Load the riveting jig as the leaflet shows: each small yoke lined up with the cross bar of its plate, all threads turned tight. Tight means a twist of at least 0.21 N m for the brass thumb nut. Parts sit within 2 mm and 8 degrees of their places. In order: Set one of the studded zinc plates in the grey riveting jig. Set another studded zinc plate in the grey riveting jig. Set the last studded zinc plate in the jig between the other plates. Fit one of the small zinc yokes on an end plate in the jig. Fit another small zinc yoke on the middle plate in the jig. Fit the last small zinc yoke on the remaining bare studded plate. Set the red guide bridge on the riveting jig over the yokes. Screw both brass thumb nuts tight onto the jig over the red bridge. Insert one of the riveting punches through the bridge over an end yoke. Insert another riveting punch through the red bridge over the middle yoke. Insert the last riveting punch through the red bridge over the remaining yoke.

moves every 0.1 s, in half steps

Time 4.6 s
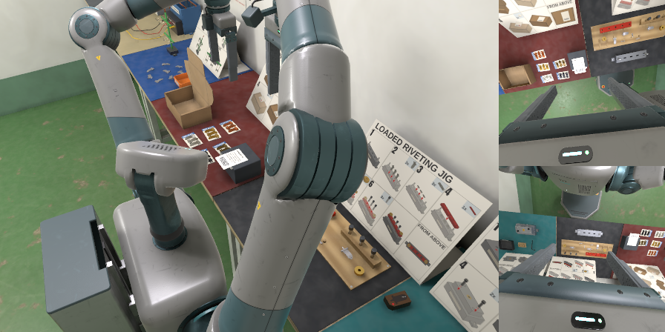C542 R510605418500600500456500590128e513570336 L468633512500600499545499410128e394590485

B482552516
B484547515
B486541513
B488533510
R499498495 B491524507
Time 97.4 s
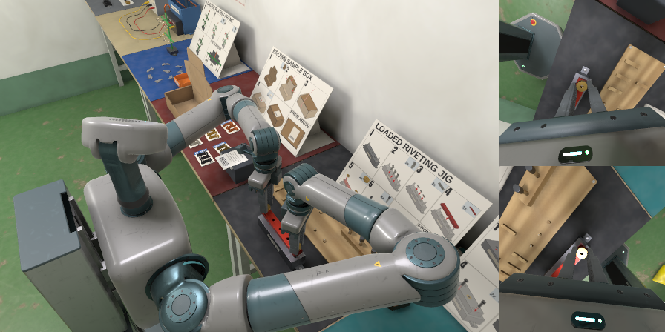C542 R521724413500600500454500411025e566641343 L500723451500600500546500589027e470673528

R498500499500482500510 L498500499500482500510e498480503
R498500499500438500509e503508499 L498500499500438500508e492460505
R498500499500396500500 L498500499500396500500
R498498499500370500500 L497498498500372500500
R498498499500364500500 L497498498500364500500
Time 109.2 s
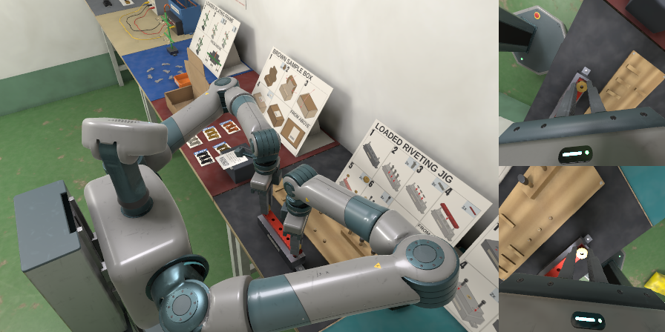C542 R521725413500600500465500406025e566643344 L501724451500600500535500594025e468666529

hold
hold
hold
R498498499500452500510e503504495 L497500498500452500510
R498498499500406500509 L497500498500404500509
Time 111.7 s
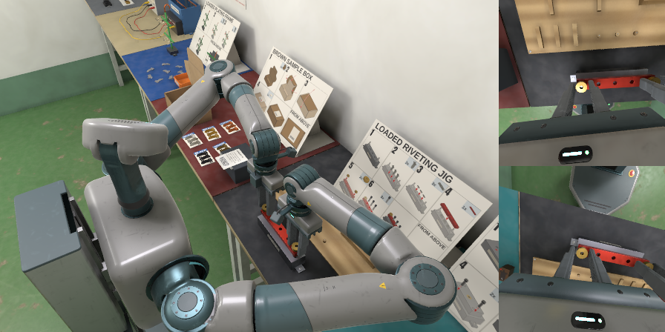C542 R521725413499600500436500577034e570661344 L500724451500600500564500423034e466649528

R498498499501410498500 L498498499500410500500
R498500499501456498500
hold
R498498499500498500500 L497498501500498500500
hold
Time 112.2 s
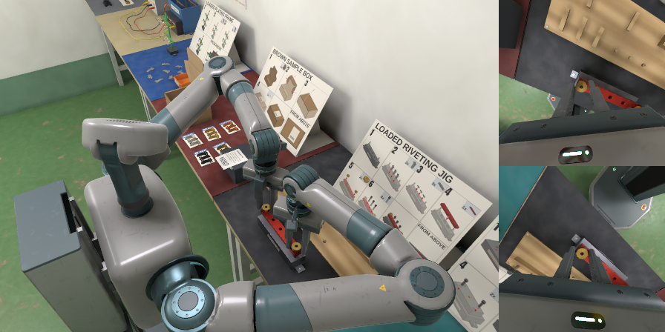C542 R521725413500600500411500545034e570662344 L500724451500600500589500454034e466646527

R498498499
R498498499500508500466 L498498499500508500466
R498498499500548500500 L498498499500548500500
R498498499500592500500e497486501 L498500499500592500500
R498498499500624500500 L498500499500624500500
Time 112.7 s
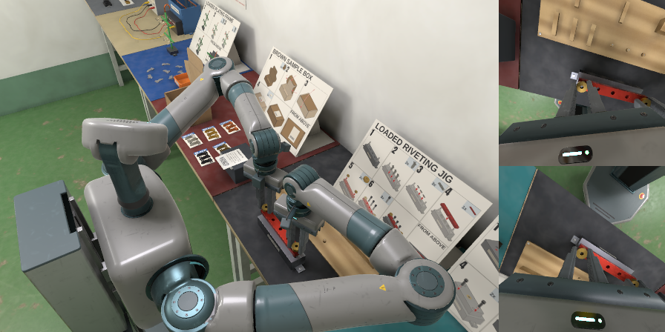C542 R521725413500600500425500566025e570662344 L500724451500600500574500433025e466648528

R498500499500636500500 L498500499500634500500
R498500499500638500500e497484501 L499500497500636500500
R498500499500638500500 L499500497500638500500
R498500499500638500500e498478496 L499500497500638500500
R498500499499638502500 L499500497500638500500
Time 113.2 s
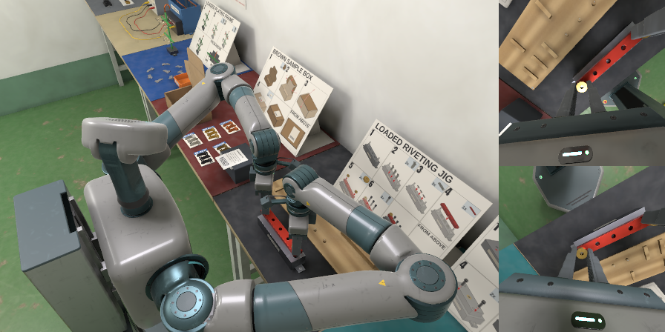C542 R521725413500600500522500598025e569657344 L500724451500600500478500402025e466653528

R498500499499638502500 L499500497500638500500e503522502
R498500499499636502500 L499500497500638500500
R498500499500636500500 L499500497500638500500
R498500499500638500500e498480496 L499500497500636500500
R498500499500638500500 L499500497500636500500
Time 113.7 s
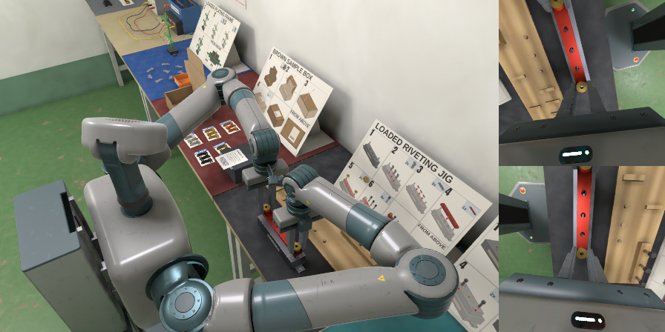C542 R521725414500600500596500528025e569653344 L500724451500600500404500472025e467658529

R498500499500638500500 L499500497500638500500e503514499
R498500499500638500500 L499500497500638500500
R498500499500638500500 L499500497500638500500
R498500499500638500500e498480496 L499500497500638500500
R498500499500638500500 L498500496500638500500
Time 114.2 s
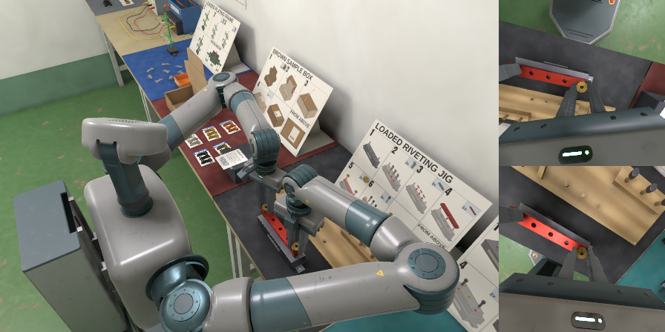C542 R521725413500600500570500429025e568648344 L500724451500600500430500571025e468661529

R498500499500638500500 L498500496500638500500
R498500499500638500500 L498500496500638500500
R498500499500636500500e496480500 L498500496500638500500
R498500499500630500500 L498500499500630500500
R498500499500590500500 L498500499500590500500
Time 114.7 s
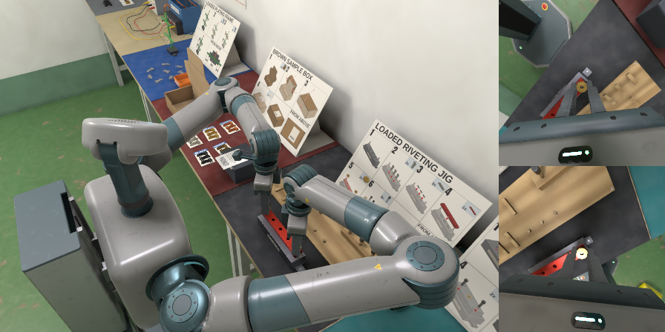C542 R521725413500600500482500402025e566643344 L500724451500600500518500598025e468666529

hold
R498500499500514500500
hold
hold
R498500499500452500510 L498500499500454500510e496488502
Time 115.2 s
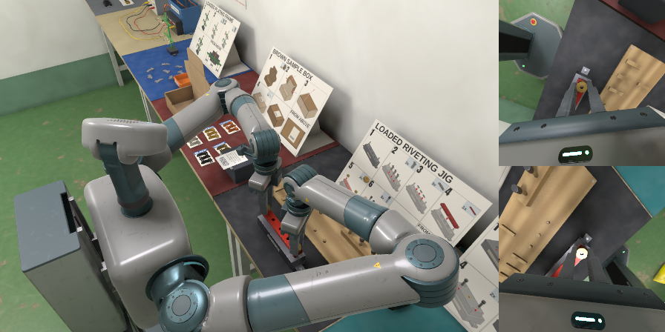C542 R521725413500600500453500411025e566642344 L500724451500600500545500589025e468667529

R498500499500404500509 L498500499500406500509
R498498499500372500500e508520495 L498498499501372498500
R498496499502364501500 L499496497501364498500
R498498499500362500500 L497498498500362500500
R498500499500362500500 L497500498498362499500
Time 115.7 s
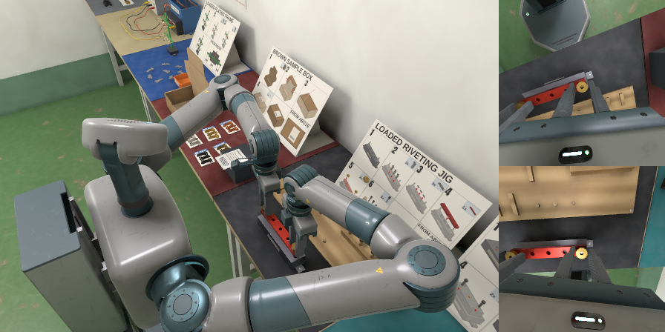C542 R521725413500600500540500408034e567647343 L500724451500600500460500592034e468662529

R499498502500362500500e506524501 L498498499500362500500
R498498499500362500500 L500498500500364500500
R498498499503362499500e503520499 L498498499500364500500
R498500499503362499500 L498498499500362500500
R498500499500364500500 L498498499500362500500
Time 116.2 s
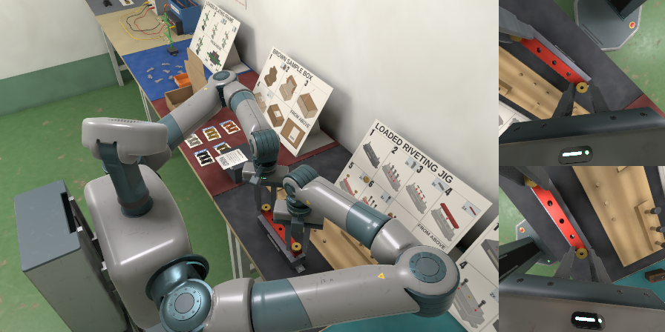C542 R521725413500600500600500491034e568652343 L500724451500600500400500509034e467659529

R498498499500364500500e503520502 L498498499500362500500e496480500
R498498499500362500500 L498498499500362500500
R498498499500362500500 L498498499500362500500
R498498499500362500500e503516499 L498498499500362500500
R498500499500364500500 L498498499500364500500
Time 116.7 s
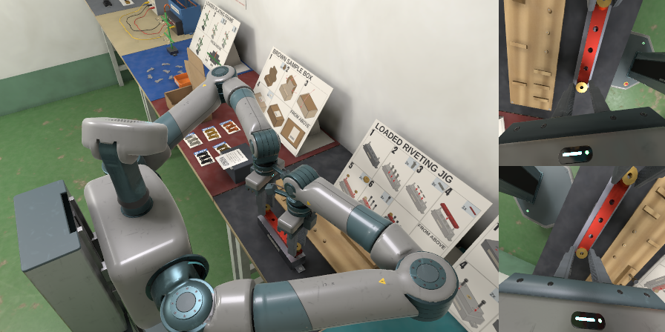C542 R521725413500600500564500577034e569656344 L500724451500600500436500423034e467655528

R497498501500364500500 L498500499500364500500
R497498501500362500500 L498500499500362500500e496478500
R498498499501362498500 L498498499500362500500
R498500499501362498500e503518499 L498498499498362499500
R498500499500362500500 L498498499498364499500
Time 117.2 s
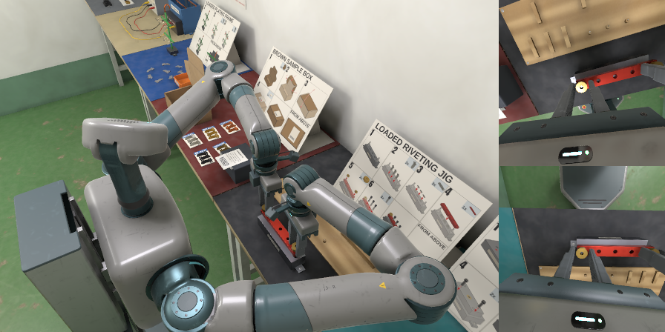C542 R521725413500600500454500589034e570660344 L500724451500600500547500412034e466650528

R498498499500370500500 L498498499500370500500
R498498499500410500500 L497498501500410500500
L498498499
hold
L498498499500498500500
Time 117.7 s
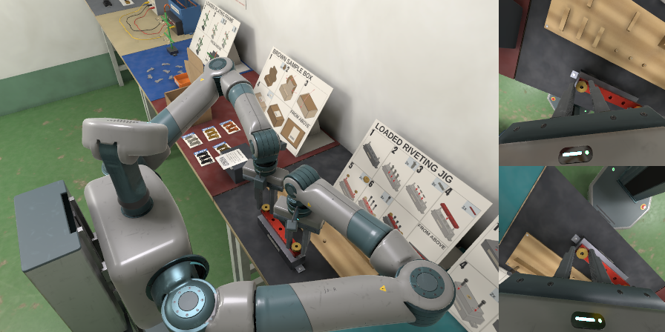C542 R521725413499600500411499546034e570663344 L500724451500600500589500454034e466647527

hold
R498500499500508500466 L498498499500508500466
R498500499500546500500e498488499 L498500499500548500500
R498500499498592499500 L498500499500592500500
R498500499498624499500 L498500499500624500500
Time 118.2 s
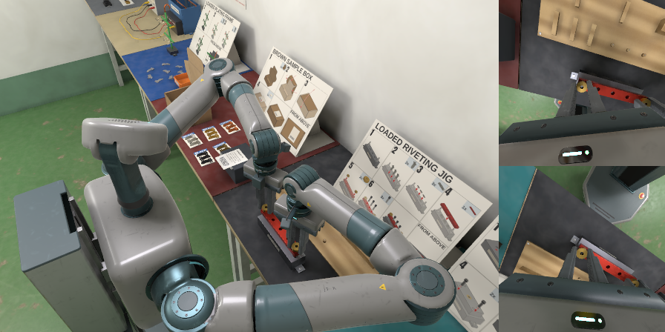C542 R521725413499600500425499567025e570661344 L500724451500600500575500433025e466649528

R498500499500634500500 L498500499500634500500e502522504
R498500499500636500500 L499500497500636500500
R498500499500638500500e497484501 L499500497500638500500
R498500499500638500500 L499500497500638500500
R498500499500638500500e497482501 L499500497500638500500
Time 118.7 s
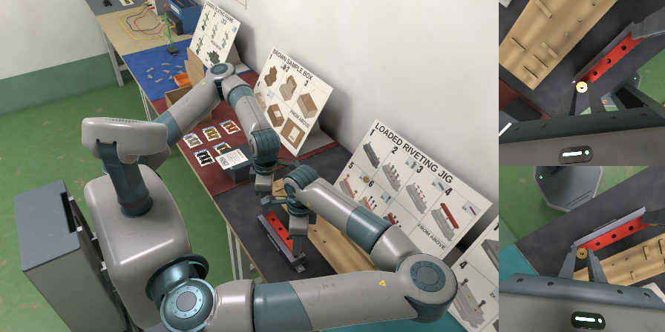C542 R521725413500600500511500599025e569657344 L500724451500600500489500401025e467653528

R498500499500638500500 L499500497500638500500
R498500499500638500500e497484501 L499500497500638500500
R498500499500638500500 L499500497500638500500
R498500499499638502500e497480498 L499500497500638500500
R498500499499636502500 L499500497500638500500
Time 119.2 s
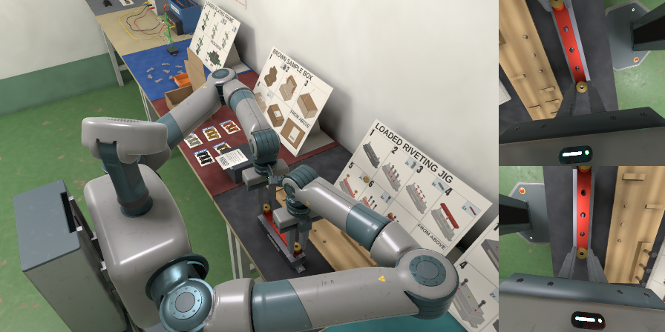C542 R521725413500600500593500538025e569653344 L500724451500600500407500462025e467658529

R498500499500636500500 L499500497500638500500e502516501
R498500499500638500500 L499500497500636500500
R498500499500638500500 L498500496500636500500
R498500499500638500500e496480500 L498500496500638500500
R498500499500638500500 L498500496500638500500
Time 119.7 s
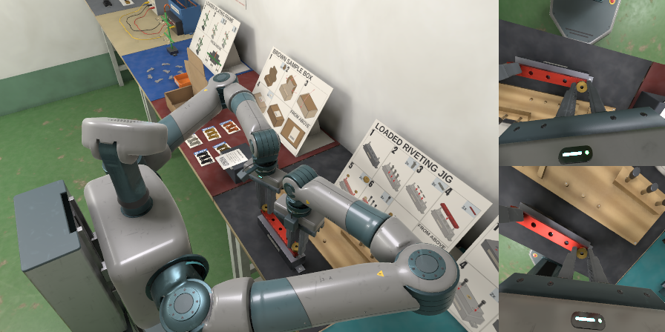C542 R521725413500600500570500429025e568649344 L500725451500600500429500571025e468662529

R498500499500638500500 L498500496500638500500
R498500499500636500500e496482500 L498500496500638500500e504516500
R498500499500636500500 L498500496500638500500
R498500499500630500500 L497500498500630500500
R498500499500590500500 L497500498500590500500
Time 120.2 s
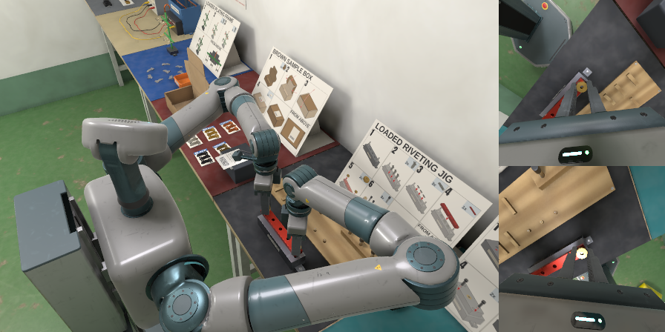C542 R521725413500600500473500404025e567644344 L500725451500600500527500596025e468665529

R498500499500546500500
L498500499500514500500
hold
hold
hold
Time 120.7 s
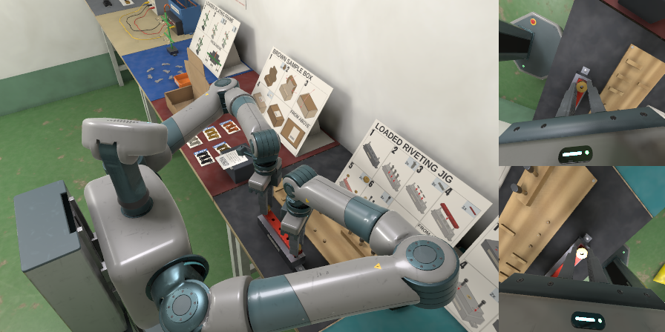C542 R521725413500600500454500411025e566643344 L500725451500600500546500589025e468666529

R498500499500456500510e503508499 L498500499500456500510
R498500499500412500509 L498500499500412500509
R498498499500382500500e505518499 L498498499500382500500
R498498499500374500500 L498498499500376500500
R498498499500374500500 L498498499500374500500
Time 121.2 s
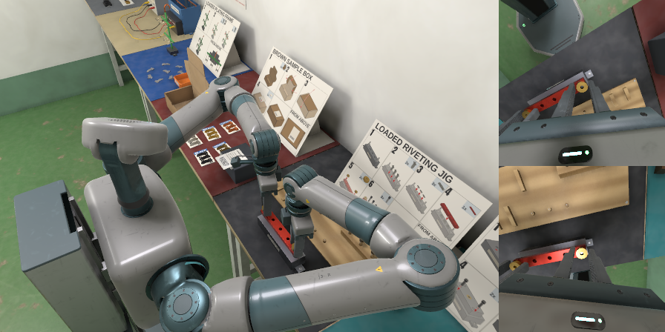C542 R521725413500600500524500403034e567646344 L500725451500600500476500597034e468664529

R498498499500374500500e505520496 L498498499500374500500e500480500
R500498500500374500500 L498498499500374500500
R498498499500374500500 L498498499500374500500
R498500499502374501500e504522498 L498498499500374500500
R498498499502374501500 L498498499500374500500
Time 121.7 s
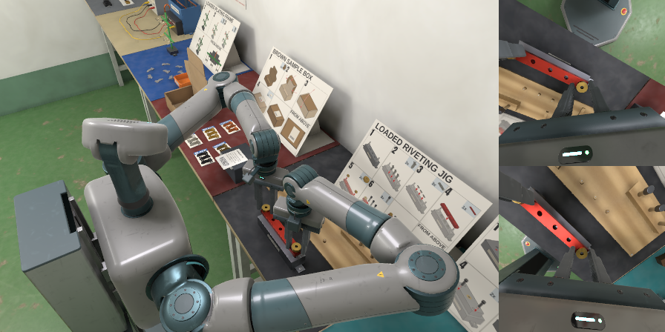C542 R521725413500600500594500466034e568650344 L501725451500600500406500534034e467660529

R498498499500374500500 L498498499500374500500
R498498499501374498500 L498498499500374500500
R497500501501374498500e503518502 L498498499500374500500
R498500499500374500500 L498498499500374500500
R498498499500374500500 L498498499500374500500
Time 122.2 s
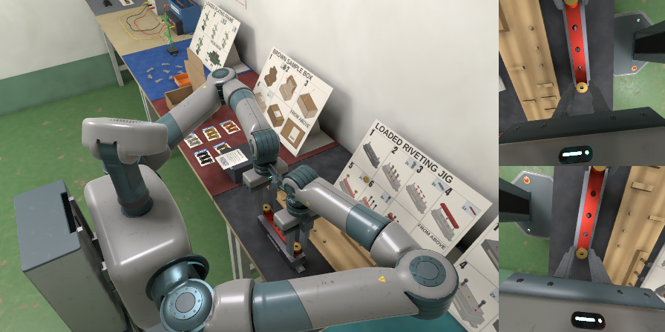C542 R521725413500600500580500559034e569654344 L500725451500600500420500440034e467657529

R498498499500382500500 L498500499500382500500e498484499
R498500499500418500500 L498500499500418500500
hold
R497498501500488500500 L498498499500488500500
hold
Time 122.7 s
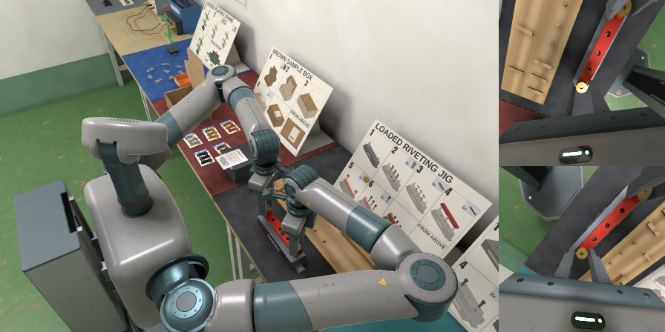C542 R521725413500600500545500589034e569657344 L501725451500600500455500411034e467655528

R498498499
R498498499500500500466 L498498499500500500466
hold
hold
hold
R498498499500508500500 L497500498500508500500
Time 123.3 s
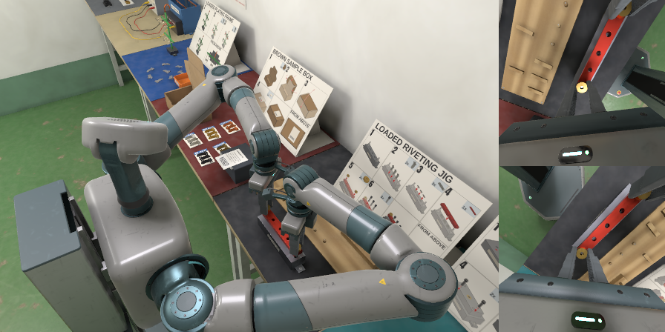C542 R521725413500600500545500589025e569657344 L501725451500600500455500411025e467655528

R498498499500548500500e499492497 L497500498500548500500
R498498499500592500500 L497500498500594500500
R498498499500624500500 L497500498500624500500
R498498499500630500500e497482498 L497500498500630500500
R498498499500608500500 L498500499500608500500
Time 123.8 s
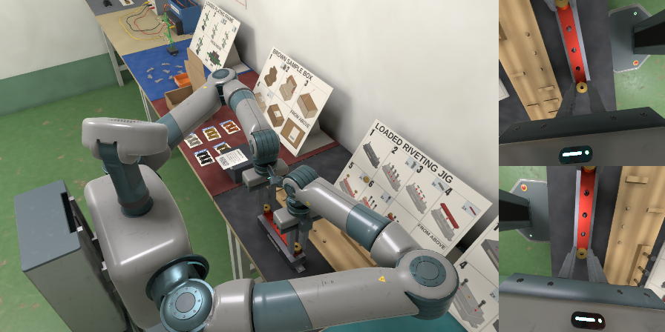C542 R521725413500600500594500533025e569654344 L500725451500600500406500466025e467658529

R498498499500582500500 L498500499500582500500
R498498499500562500500 L498500499500564500500e500504500
R498498499500556500500 L498500499500558500500
R498498499500554500500 L498500499500556500500
R498498499500554500500 L498498499500554500500
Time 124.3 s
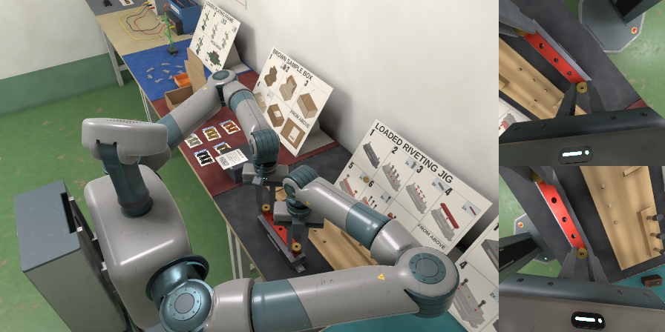C542 R521725413500600500599500489025e568652344 L500725451500600500401500511025e467659529

R498498499500554500500 L498498499500554500500
R498498499500554500500e498490499 L498498499500554500500
R498498499500554500500 L498498499500554500500
R498498499500554500500 L498498499500552500500
R498498499500542500500 L498498499500542500500
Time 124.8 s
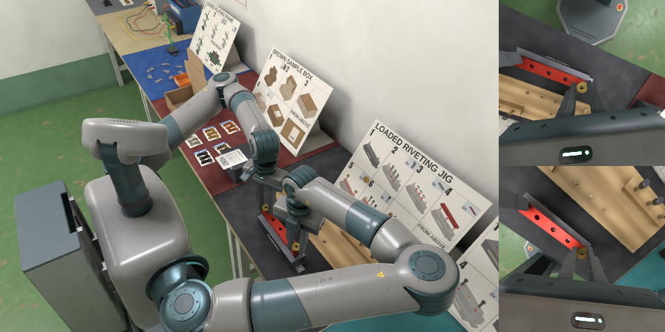C542 R521725413500600500584500446025e568650343 L500725451500600500416500554025e467661529

R498498499500490500500 L498498499500490500500
L498498499500476500500
hold
hold
hold
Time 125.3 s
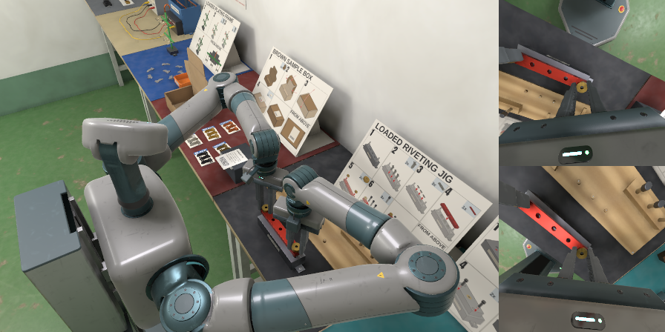C542 R521725413500600500588500453025e568650344 L500725451500600500412500547025e467661529

R498498499500522500500 L498498499500522500500
R498498499500540500500 L498498499500540500500
R498498499500538500500 L498498499500538500500
R498498499500522500500
hold
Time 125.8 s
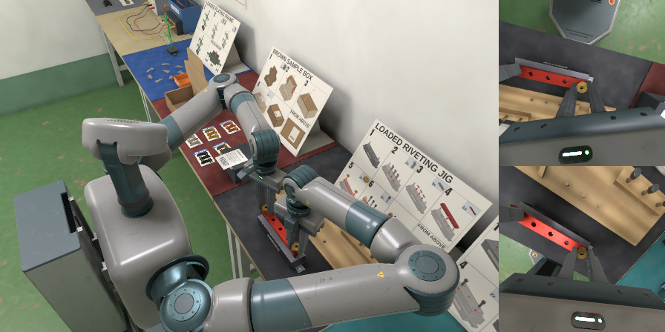C542 R521725413500600500578500438025e568650343 L500725451500600500423500563025e468662529

hold
hold
L498498499500532500500
L498498499500556500500
L498498499500552500500
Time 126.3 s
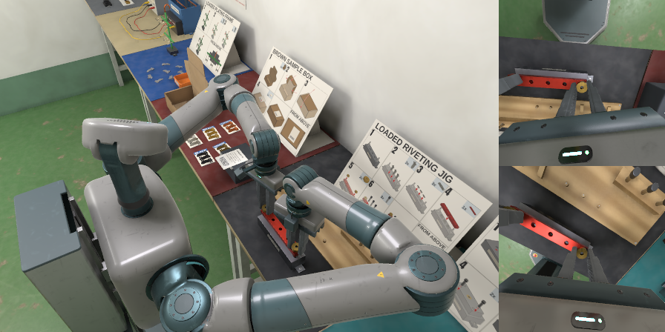C542 R521725413500600500578500437025e568650343 L500725451500600500433500575025e468663529

hold
hold
hold
hold
R498498499500502500510 L498498499500504500510
hold
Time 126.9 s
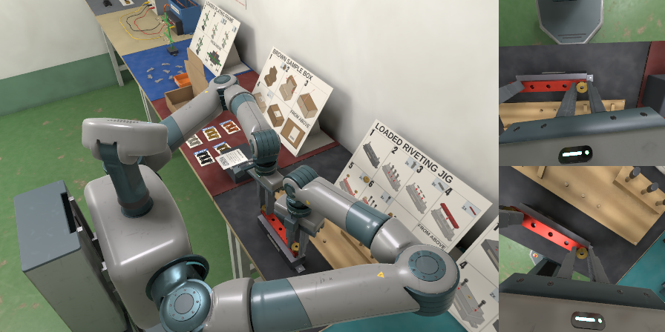C542 R521725413500600500577500437035e568650343 L500725451500600500442500582034e468663529

hold
hold
R498494499 L498496499
R498488499 L498490499
R500476500 L493478508501496498500
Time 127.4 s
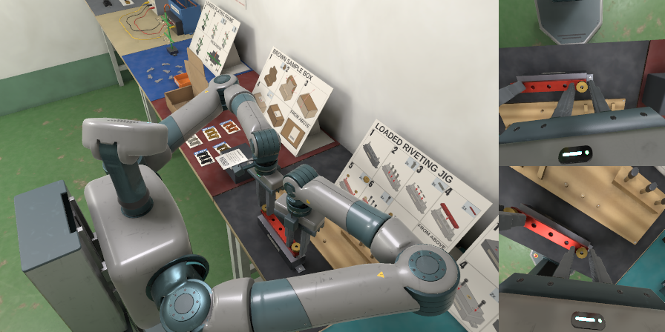C542 R521724413500600500577500436035e568650343 L500724451500600500443500582035e468663529

R502464501e494472494 L487468522501492498500
R518462509500508500500e494476494 L473462549500484500500
R542468520500518500500e496484491 L458462578500474500500
R574484535500532500500 L446464603500464500500
R604502548500546500500 L437466616500458500500e358486569
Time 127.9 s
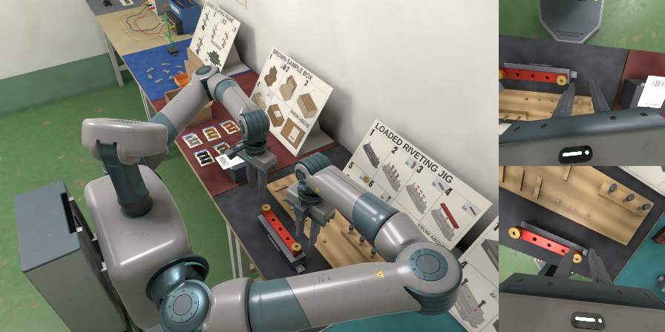C542 R528718417499600500570500429035e567645342 L494717463500600500432500573035e453659537

R626514559500554500500 L433466623500456500500e346488562
R638520562499558497500 L431466627500456500500e341496552
R635522559499556497500 L431466627502456501500e343500541
R622524554500552496500 L431466627502456501500
R598524542502542497500 L431466627502456501500
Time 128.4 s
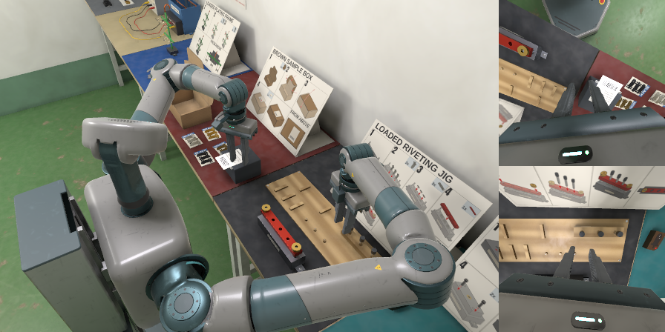C542 R559723432499600499532500405035e568650347 L477709495501600500409501542035e417657549

R565522527502528497500 L431466627502456501500
R536516514501516498500 L433466623502456501500
L437468616502458501500
L446472598502464501500
L460478574502474501500
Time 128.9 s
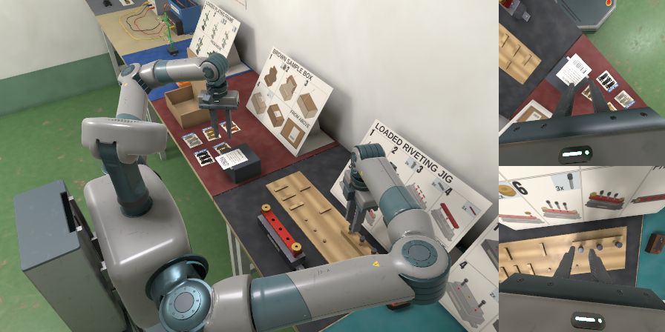C542 R565725435500600500522500402035e568652350 L463702521501600499401501512035e388661549

L476486544502484501500
L490492520
L497496505
hold
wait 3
R499498497 L500498496
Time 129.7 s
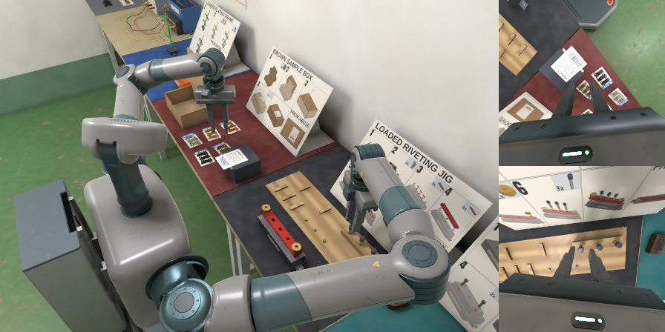C542 R565726435500600500522500402035e568652350 L461701525501600500400501507035e384662548

R500498496
L500498496
hold
hold
hold
R497510501501500498488
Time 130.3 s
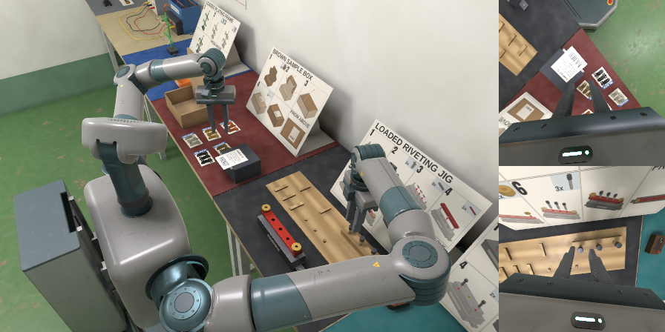C542 R566726434500600500522500402035e568652349 L461701525501600500400501507035e384662548

R496524502
R496532502
R497528501
R498518499
hold
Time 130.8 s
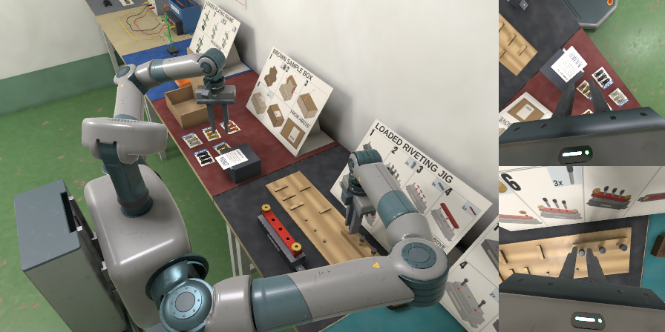C542 R565731435500600500522500402023e568655350 L461701525501600500400501507035e384662548

hold
hold
R499498497500500500497
hold
R499498497500500500497
